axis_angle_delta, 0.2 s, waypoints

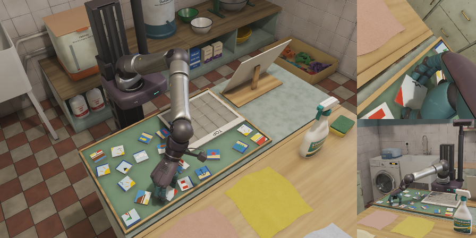R 705 -193 25, 0 -2 -100, 33 -94 2, 45, tips 15 17 124, 23 77 125, 6 77 125, -10 40 63, -21 40 57. Base. Camera 1216 -446 950, -60 37 -70, 57 82 -5

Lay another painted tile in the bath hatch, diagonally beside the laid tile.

position: -0.1 0.1 1.2; rotation: -0.05 0.12 0.99 0.7; gripper: 3.0; thumb: 0.2 1.7 -0.3; index: -0.1 -0.9 -0.1; middle: -0.1 -0.9 -0.2; ring: 0.0 0.0 -0.2; little: 0.0 0.0 -0.2
base: 0.0 0.0 0.0
